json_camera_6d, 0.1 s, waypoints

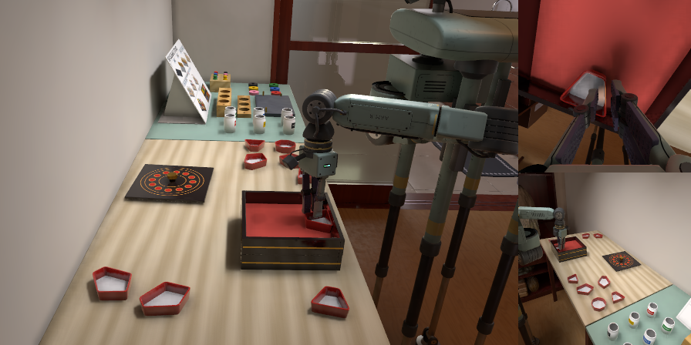R 132 84 1089, -1 94 35, -42 -32 85, 18. Base. Camera 621, 4 -90 -43
{"arm": {"position": [0.132, 0.084, 1.089], "rotation": [-0.907, 0.141, -0.396, -0.420, -0.324, 0.848], "gripper": 0.018}, "base": [0.000, 0.000, 0.000]}

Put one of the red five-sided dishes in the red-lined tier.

{"arm": {"position": [0.134, 0.052, 1.075], "rotation": [-0.907, 0.142, -0.395, -0.420, -0.320, 0.849], "gripper": 0.018}, "base": [0.000, 0.000, 0.000]}
